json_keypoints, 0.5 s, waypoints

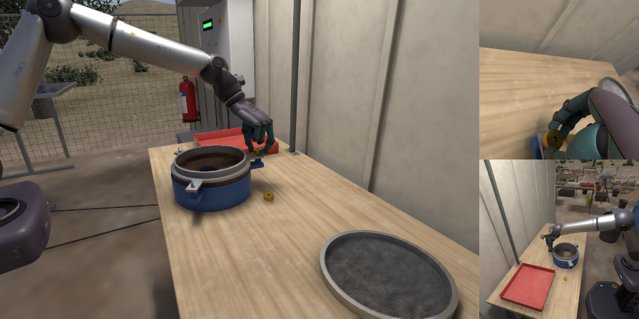R 663 -122 903, -1 1 -100, 52 -85 -1, 17, tips 15 29 124, 24 62 125, 6 60 124, -10 41 58, -21 41 52. Base. Camera 243 -674 1162, 50 77 -39, 83 -56 -4
{"arm": {"points": [664.6, -123.5, 1022.8, 653.7, -106.5, 903.0, 673.2, -138.3, 902.5], "thumb": [15.3, 28.6, 123.9], "index": [24.1, 62.0, 125.4], "middle": [5.7, 59.8, 124.5], "ring": [-9.7, 41.3, 57.9], "little": [-21.3, 40.7, 52.5]}, "base": [0.0, 0.0, 0.000]}

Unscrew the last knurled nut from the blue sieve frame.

{"arm": {"points": [663.5, -121.2, 1022.1, 651.5, -120.9, 902.2, 674.1, -121.4, 902.1], "thumb": [17.2, 48.3, 117.8], "index": [21.9, 50.8, 121.4], "middle": [5.5, 52.2, 121.3], "ring": [-9.8, 42.0, 56.4], "little": [-21.3, 41.6, 51.4]}, "base": [0.0, 0.1, 0.001]}
